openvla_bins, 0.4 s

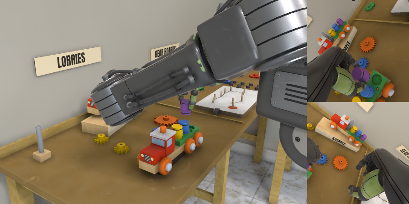R 168 -136 956, 0 95 33, -81 -19 55, 26, tips 15 18 124, 15 76 126, 6 43 74, -10 41 66, -21 39 60. L 102 6 890, 0 94 34, 46 30 -84, 18, tips 15 -24 124, 15 -69 125, 6 -45 63, -10 -43 56, -22 -42 51. Base. Camera 1244, 1 -94 -34

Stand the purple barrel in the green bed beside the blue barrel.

128 128 128 128 128 128 70 128 128 128 128 128 128 128 128 128 128 128 128 128 128 128 137 151 136 128 133 131 7 128 128 128 128 128 128 128 128 128 128 128 128 128 128 128 128 128 128
